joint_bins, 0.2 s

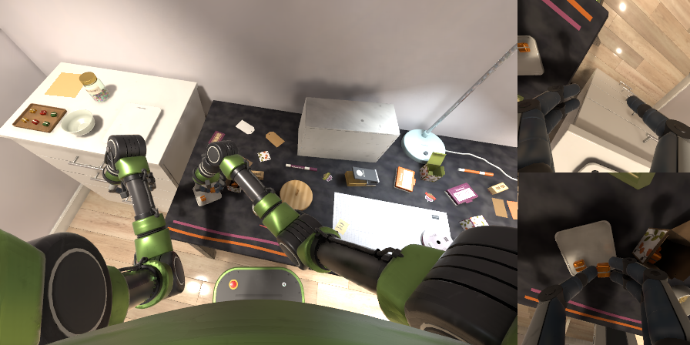R joints -40 22 72 37 -78 111, 460 179 56, 0 0 -100, 28 -96 0, 16, tips 0 -17 145, 12 16 146, -12 16 146. L joints 20 3 110 -42 -106 -106, 427 420 130, 1 0 -100, -31 95 -1, 65, tips 0 42 142, 12 -41 142, -12 -41 143. Torso joints 637. Base. Head 0 62. Camera 98 2 874, 47 0 -88, 0 -100 0

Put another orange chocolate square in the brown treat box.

134 122 147 120 130 154 1 128 128 128 128 128 128 128 128 128 128 128 128 128 128 128 132 128 128 128 128 128 128 128 128 128 128 128 128 128 128 128
